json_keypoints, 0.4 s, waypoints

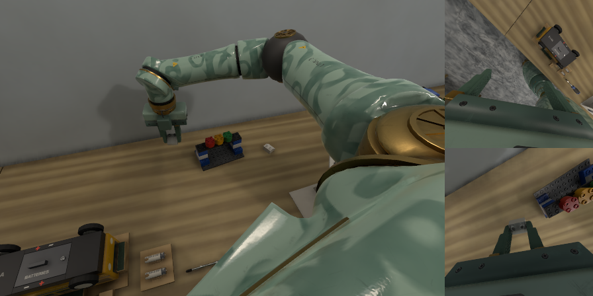R 529 -254 126, 0 1 -100, -66 -75 -1, 31. L 371 374 427, 0 0 -100, 0 -100 0, 110. Base. Head -45 50. Camera 110 -55 600, 45 -45 -77, -71 -71 0
{"right": {"points": [529.6, -255.4, 245.6, 546.1, -235.1, 125.8, 512.8, -273.1, 125.5]}, "left": {"points": [371.3, 374.6, 547.2, 371.4, 309.3, 427.4, 371.4, 439.3, 427.0]}, "base": [0.0, 0.0, 0.000], "head": [-0.786, 0.873]}

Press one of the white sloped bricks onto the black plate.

{"right": {"points": [513.9, -275.5, 263.3, 522.9, -270.7, 143.3, 504.5, -278.7, 143.3]}, "left": {"points": [371.3, 374.6, 547.2, 371.5, 309.3, 427.3, 371.5, 439.3, 427.0]}, "base": [0.0, -0.1, 0.000]}
